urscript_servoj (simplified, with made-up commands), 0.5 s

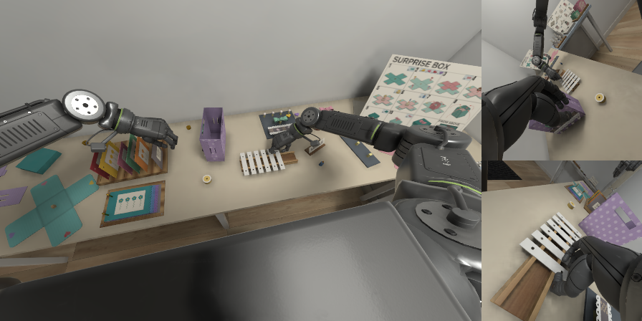R joints 56 58 -83 85 113 -53 -80, 459 -254 823, 0 0 -100, 2 100 0, 13, tips 14 21 90, 14 58 92, 5 37 63, -8 34 56, -18 33 50. L joints 85 61 -94 108 122 -53 -68, 451 150 1005, 10 -14 -99, 16 98 -12, 11, tips 12 -27 104, 20 -52 105, 5 -51 105, -8 -34 55, -18 -33 50. Torso joints 766. Base. Head -12 60. Camera 118 -14 1419, 49 -10 -87, -20 -98 0
right: servoj([0.9704, 1.0183, -1.4465, 1.4922, 1.9779, -0.9330, -1.4034])
right: rq_move(214)
right: set_thumb([0.014, 0.021, 0.090])
right: set_index([0.014, 0.058, 0.092])
right: set_middle([0.005, 0.037, 0.063])
right: set_ring([-0.008, 0.034, 0.056])
right: set_little([-0.018, 0.033, 0.050])
left: servoj([1.4860, 1.0580, -1.6465, 1.8924, 2.1228, -0.9267, -1.1841])
left: rq_move(219)
left: set_thumb([0.012, -0.027, 0.104])
left: set_index([0.020, -0.052, 0.105])
left: set_middle([0.005, -0.051, 0.105])
left: set_ring([-0.008, -0.034, 0.055])
left: set_little([-0.018, -0.033, 0.050])
set_torso([0.766])
set_base([0.000, 0.000, 0.0000])
set_head([-0.2049, 1.0478])

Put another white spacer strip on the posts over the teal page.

right: servoj([0.9444, 1.0068, -1.4444, 1.4665, 1.9822, -0.9215, -1.4314])
right: rq_move(213)
right: set_index([0.014, 0.058, 0.091])
right: set_middle([0.005, 0.036, 0.063])
right: set_little([-0.018, 0.033, 0.051])
left: servoj([1.4859, 1.0565, -1.6467, 1.8906, 2.1228, -0.9270, -1.1842])
left: rq_move(218)
left: set_ring([-0.008, -0.033, 0.055])
left: set_little([-0.017, -0.033, 0.049])
set_base([0.000, 0.000, -0.0001])
set_head([-0.2059, 1.0472])
